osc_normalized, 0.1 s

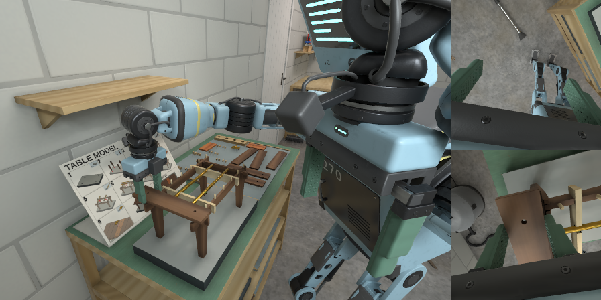R 651 -84 229, 0 0 -100, -66 -75 0, 49. L 400 318 440, 0 0 -100, 0 -100 0, 110. Base. Camera 573 490 621, -21 -88 -43, -97 22 1

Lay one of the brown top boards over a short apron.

[0.000, 0.001, -0.018, 0.000, 0.000, 0.000, 0.29, 0.000, 0.000, 0.000, 0.000, 0.000, 0.000, -1.00, 0.000, 0.000, 0.000]
